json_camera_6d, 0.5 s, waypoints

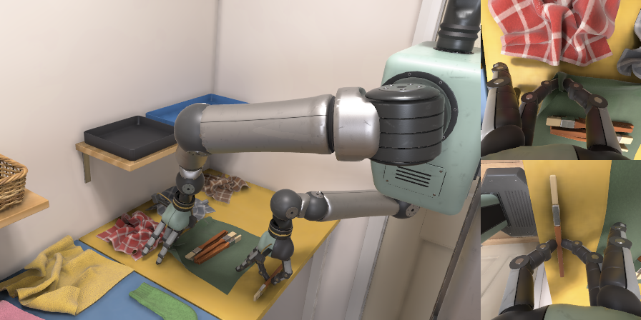R 80 316 1099, -14 89 44, -86 -33 40, 4, tips 0 -14 144, 23 84 143, 0 7 146, -23 81 144. L -205 240 1200, -31 79 53, 50 -34 80, 0, tips 0 12 146, 23 -87 142, 0 -5 147, -23 -77 145. Base. Camera 1549, 8 -91 -41
{"right": {"position": [0.080, 0.316, 1.099], "rotation": [-0.500, 0.324, -0.803, -0.855, -0.330, 0.399], "gripper": 0.004, "thumb": [0.000, -0.014, 0.144], "index": [0.023, 0.084, 0.143], "middle": [0.000, 0.007, 0.146], "ring": [-0.023, 0.081, 0.144]}, "left": {"position": [-0.205, 0.240, 1.200], "rotation": [-0.810, -0.510, 0.291, 0.499, -0.336, 0.799], "gripper": 0.000, "thumb": [0.000, 0.012, 0.146], "index": [0.023, -0.087, 0.142], "middle": [0.000, -0.005, 0.147], "ring": [-0.023, -0.077, 0.145]}, "base": [0.000, 0.000, 0.000]}

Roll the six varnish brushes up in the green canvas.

{"right": {"position": [0.073, 0.286, 1.093], "rotation": [-0.511, 0.323, -0.797, -0.839, -0.388, 0.381], "gripper": 0.000, "thumb": [0.000, -0.003, 0.140], "index": [0.023, 0.089, 0.140], "middle": [0.000, -0.010, 0.137], "ring": [-0.023, 0.080, 0.144]}, "left": {"position": [-0.205, 0.240, 1.200], "rotation": [-0.809, -0.510, 0.291, 0.499, -0.336, 0.799], "gripper": 0.000, "thumb": [0.000, -0.004, 0.139], "index": [0.023, -0.088, 0.141], "middle": [0.000, 0.014, 0.137], "ring": [-0.023, -0.077, 0.145]}, "base": [0.000, 0.000, 0.000]}
